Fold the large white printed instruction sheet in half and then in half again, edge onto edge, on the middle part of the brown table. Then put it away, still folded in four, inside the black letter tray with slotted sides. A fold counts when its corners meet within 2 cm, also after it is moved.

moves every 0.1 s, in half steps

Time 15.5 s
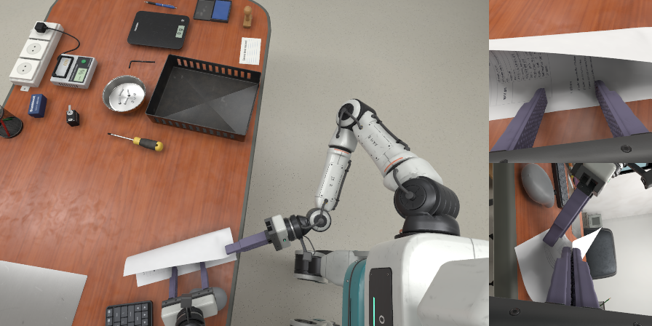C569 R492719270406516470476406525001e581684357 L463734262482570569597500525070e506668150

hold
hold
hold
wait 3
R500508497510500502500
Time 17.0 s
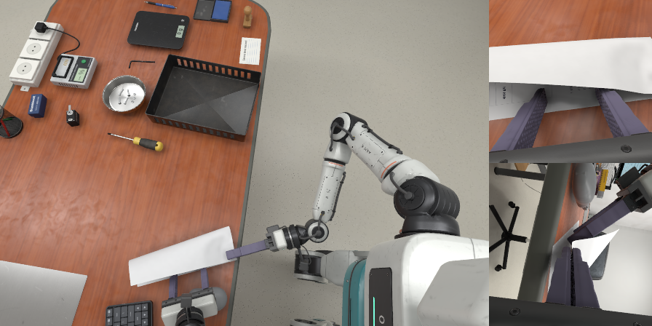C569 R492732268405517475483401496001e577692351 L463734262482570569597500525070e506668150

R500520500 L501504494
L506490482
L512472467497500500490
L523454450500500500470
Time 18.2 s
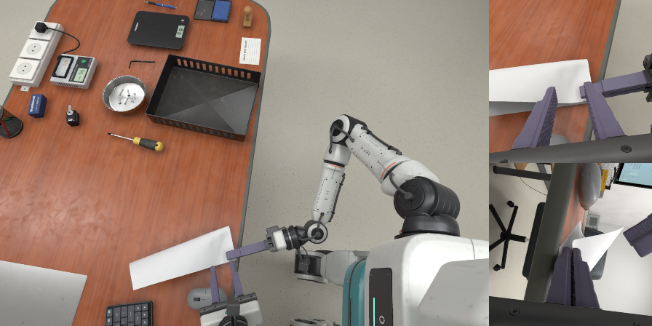C569 R491733268405516475485401496001e577693351 L490713260482570569597500526040e506657142

L479526588e476520587
L475556573
L476574556
L481570542
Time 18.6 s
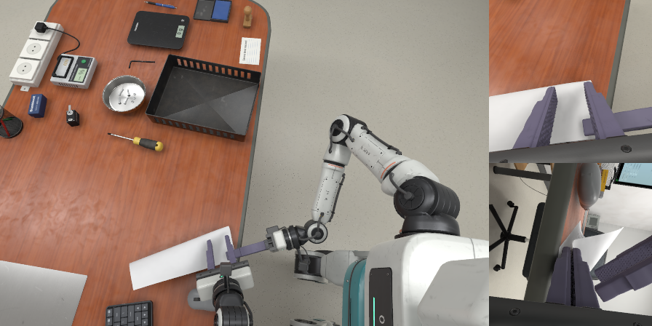C569 R491733268405516475485401496001e577693351 L485723279482571568597500525040e503664159

L484558534
L487542529
L492532525
L494524518
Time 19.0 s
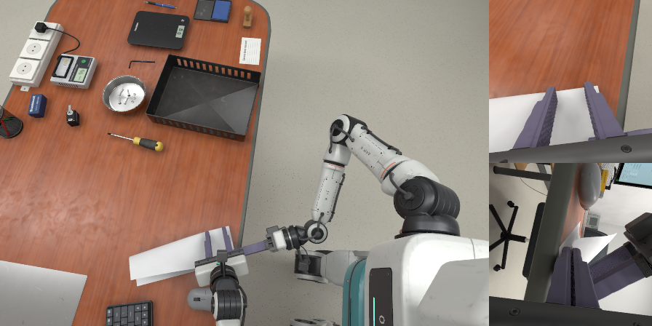C569 R491733268405516475485401496001e577693351 L483732286482571569597500525040e504670167

L495518509
L498510504
L498504501
L497484497
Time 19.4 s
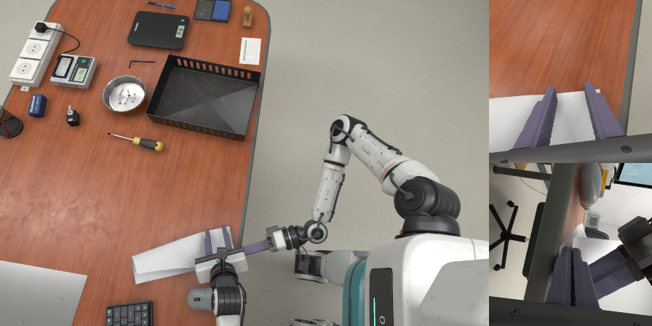C569 R491733268404516475485401496001e577693351 L482734287482570569597500525040e504671168

L495456491e491466489
L490422482
L485404476
L474404469
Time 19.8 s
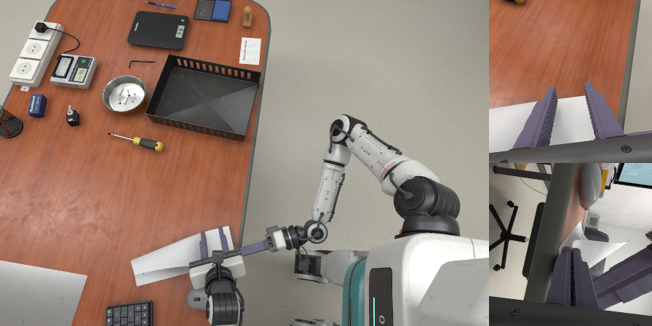C569 R491733268405516475485401496001e577693351 L481722285482570569597500526040e502662164

L459420466
L438462466
L423510467
L442562481
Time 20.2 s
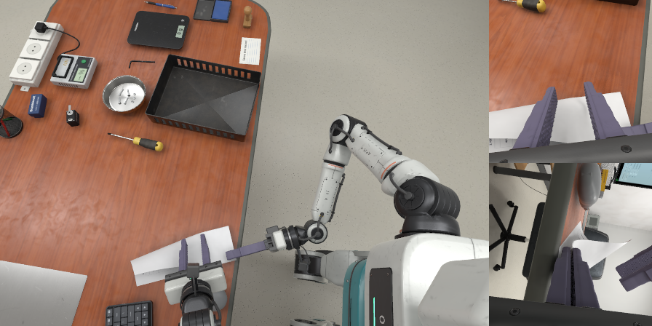C569 R491733268405516475485401496001e577693351 L468710276482571568597500525040e502657159

L473592496
L491594510
L491578518
L491556526
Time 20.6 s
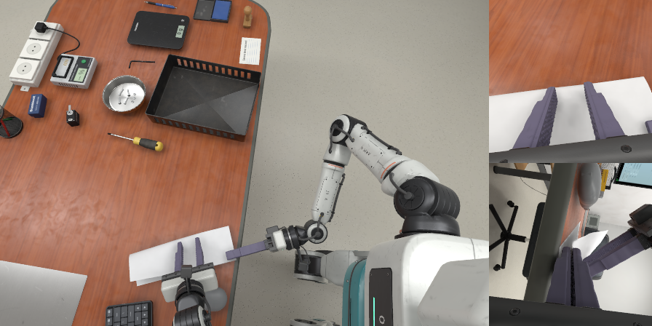C569 R491733268405516475485401496001e577693351 L464726277482571569597500525040e504668163

L490536529
L494524521
L496518511
L498510504
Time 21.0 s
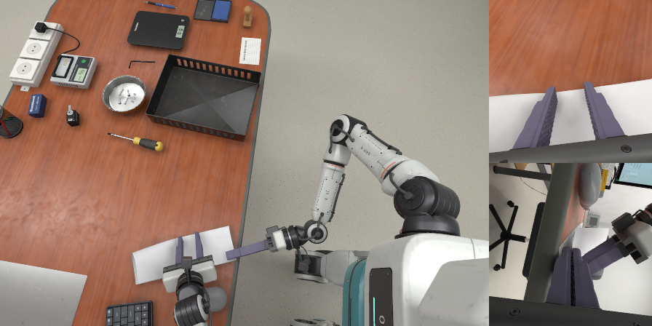C569 R491733268405516475485401496001e577693351 L462734282482570569597500525040e504671169

L500504500
L499484496
L495456491
L490424482e488454479
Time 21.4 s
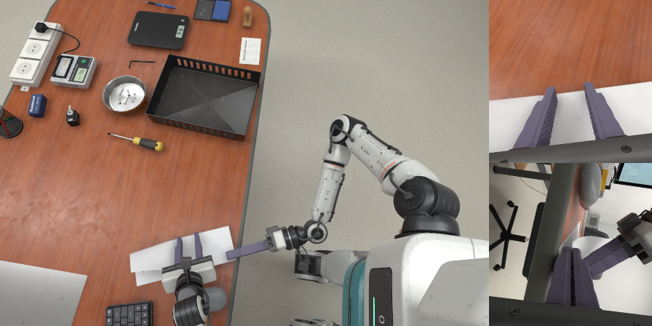C569 R491733268404516475485401496001e577693351 L462729281482570569597500526040e504669167

L488408476
L476404471
L462416470
L436448467
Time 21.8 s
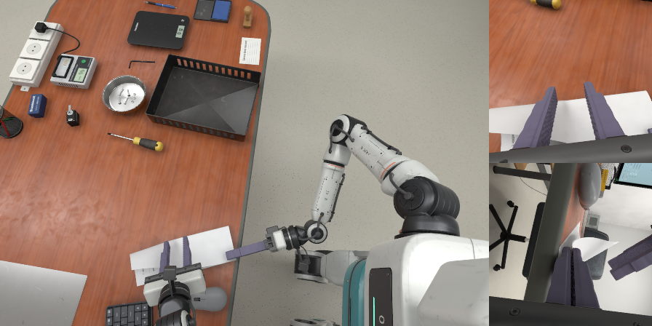C569 R491733268404516475485401496001e577693351 L457709275482571569597500526040e502659162

L412484466
L409516469
L419538474
L449568485
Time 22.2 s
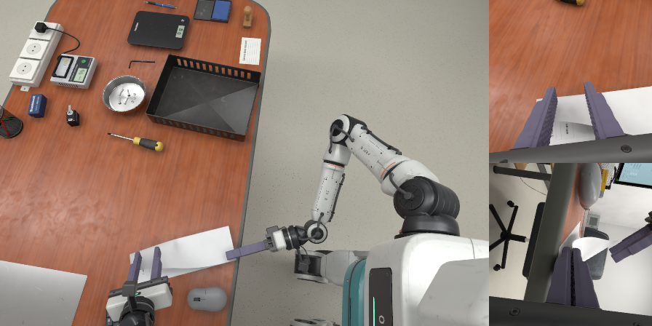C569 R491733268405516475485401496001e577693351 L438711269483571569597499525040e502662168

L476592499
L489590512
L490572519
L491550526
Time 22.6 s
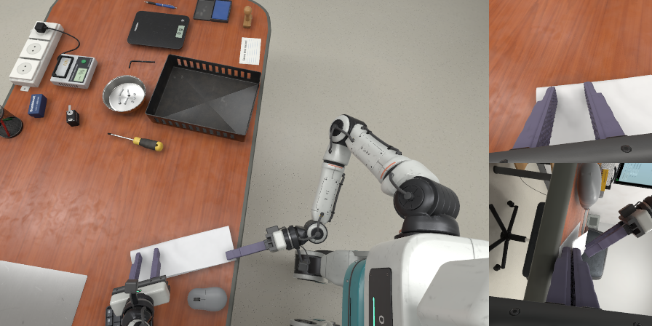C569 R491733268405516475485401496001e577693351 L435729270483570569597499525040e504671177

L490534529
L494524521
L496518511
L495510504
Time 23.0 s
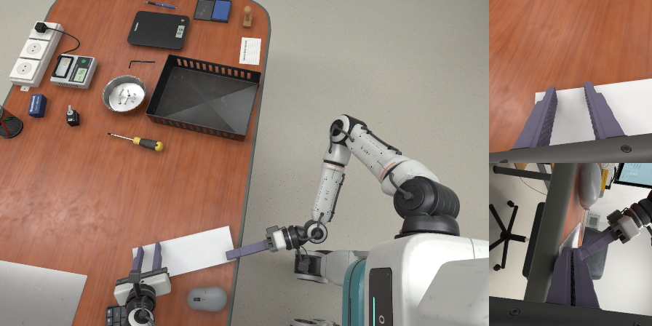C569 R491733268404516475485401496001e577693351 L434734275482570569597500525040e506672187

hold
hold
hold
R503510500500500497511
R503502500
